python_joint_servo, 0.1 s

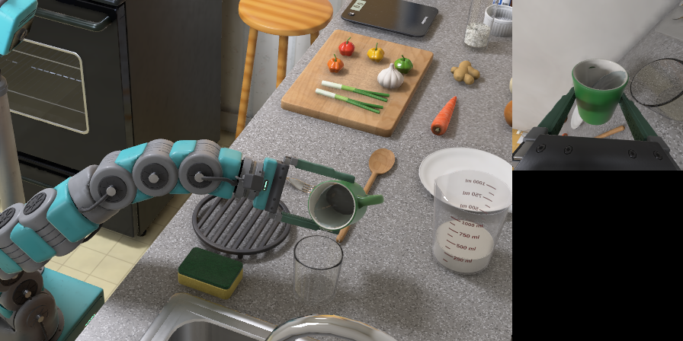R joints -71 -8 31 14 -103 17 -103, 721 63 1044, 93 29 -21, -1 -55 -84, 76. Torso joints 208. Camera 997 -983 1947, -30 73 -62, 91 40 4
arm.servo_j([-1.247, -0.142, 0.537, 0.248, -1.802, 0.294, -1.789])
arm.gripper.move(0.076)
torso.move(0.208)

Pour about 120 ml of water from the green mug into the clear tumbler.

arm.servo_j([-1.259, -0.154, 0.548, 0.250, -1.842, 0.289, -1.728])
arm.gripper.move(0.066)
torso.move(0.207)
